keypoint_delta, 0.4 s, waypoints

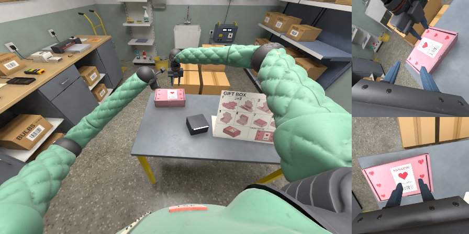R -2 519 820, 0 100 0, 100 0 2, 41. L -123 440 712, 13 65 75, 35 68 -65, 52. Base. Head -13 47. Camera 677, 0 74 67, 100 0 0

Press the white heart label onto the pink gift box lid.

R553431456481500498519500499 L500499500504506495498496506
